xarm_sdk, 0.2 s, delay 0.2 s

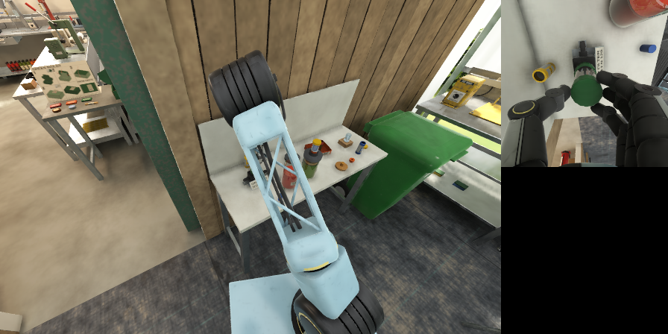R 767 63 183, -2 -2 -100, -97 -23 2, 53, tips 0 -35 176, 30 27 178, 0 41 179, -30 23 176. Camera 20 192 876, 69 -10 -72, -14 -99 0
arm.set_servo_cartesian([766.7, 63.0, 182.8, 178.8, -0.6, -76.7])
arm.set_gripper_position(293)
arm.move_thumb(0.0, -34.5, 176.1)
arm.move_index(30.3, 27.3, 177.5)
arm.move_middle(0.0, 41.3, 179.1)
arm.move_ring(-30.3, 23.3, 176.3)

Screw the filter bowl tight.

arm.set_servo_cartesian([763.9, 62.0, 183.7, 179.7, 0.0, -58.3])
arm.set_gripper_position(364)
arm.move_thumb(0.0, -42.4, 175.1)
arm.move_index(30.3, 40.9, 177.6)
arm.move_middle(0.0, 45.4, 177.5)
arm.move_ring(-30.3, 39.2, 177.5)
